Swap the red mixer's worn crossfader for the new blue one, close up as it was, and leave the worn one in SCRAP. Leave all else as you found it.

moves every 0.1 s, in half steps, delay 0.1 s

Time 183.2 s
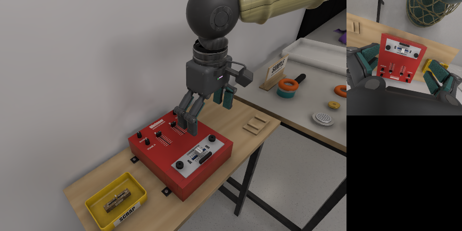C541 R516583344500600500427500432112e634511360

hold
hold
hold
hold
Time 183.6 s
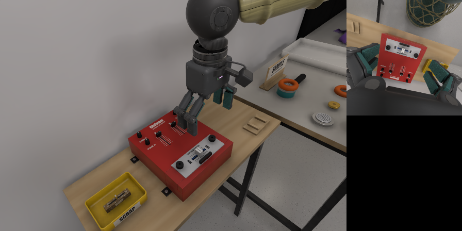C541 R516583344500600500427500432112e634511360

hold
hold
hold
hold
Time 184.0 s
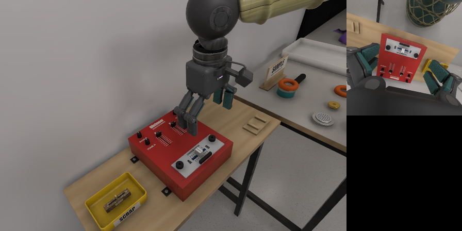C541 R516583344500600500427500432112e634511360

done
